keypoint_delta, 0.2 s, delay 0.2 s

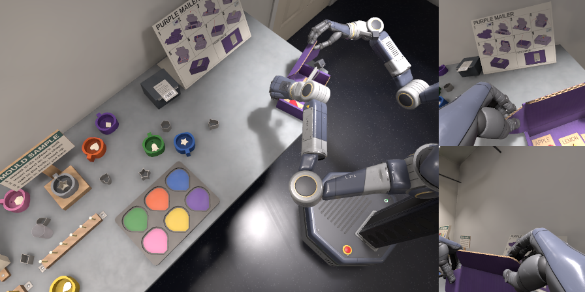R 364 954 836, -76 44 -48, -63 -69 36, 12, tips 13 33 124, 21 61 126, 4 59 125, -12 57 122, -27 59 110. L 244 1022 683, 19 91 36, 88 1 -47, 0, tips 15 -41 125, 21 -54 125, 3 -53 125, -12 -52 122, -28 -51 110. Base. Camera 1183, 0 92 40, 100 -1 0

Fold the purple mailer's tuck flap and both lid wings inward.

R529480516506510502494500511t502496500i500504500m500506500r500509500l500509499 L500500500500500500500500500t502478491i499509497m501509495r500503499l500499500 B500500500
